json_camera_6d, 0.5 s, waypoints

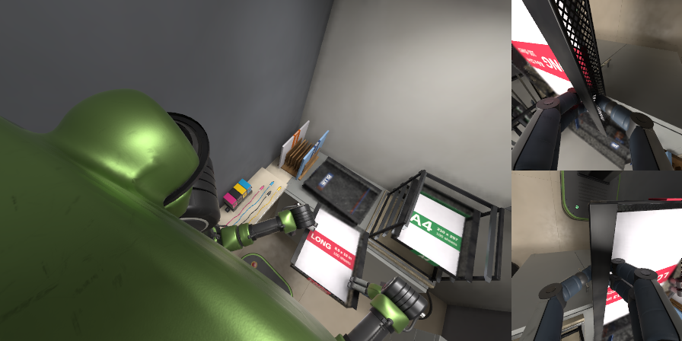R 387 454 669, -30 29 91, -77 -64 -5, 0, tips 0 -7 144, 12 8 142, -12 7 145. L 253 256 806, 58 49 65, -62 -25 75, 2, tips 0 7 144, 12 -11 145, -12 -15 147. Base. Camera 943, 0 -55 -84
{"right": {"position": [0.387, 0.454, 0.669], "rotation": [-0.563, 0.714, -0.417, -0.769, -0.637, -0.051], "gripper": 0.000, "thumb": [0.000, -0.007, 0.144], "index": [0.012, 0.008, 0.142], "middle": [-0.012, 0.007, 0.145]}, "left": {"position": [0.253, 0.256, 0.806], "rotation": [-0.527, 0.834, -0.160, -0.618, -0.248, 0.746], "gripper": 0.002, "thumb": [0.000, 0.007, 0.144], "index": [0.012, -0.011, 0.145], "middle": [-0.012, -0.015, 0.147]}, "base": [0.000, 0.000, 0.000]}

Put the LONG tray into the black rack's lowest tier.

{"right": {"position": [0.488, 0.562, 0.638], "rotation": [-0.554, 0.717, -0.424, -0.774, -0.631, -0.055], "gripper": 0.000, "thumb": [0.000, 0.012, 0.134], "index": [0.012, -0.009, 0.131], "middle": [-0.012, -0.015, 0.132]}, "left": {"position": [0.363, 0.360, 0.774], "rotation": [-0.566, 0.818, -0.105, -0.556, -0.285, 0.781], "gripper": 0.000, "thumb": [0.000, -0.010, 0.136], "index": [0.012, 0.000, 0.140], "middle": [-0.012, 0.001, 0.140]}, "base": [0.000, -0.001, 0.000]}
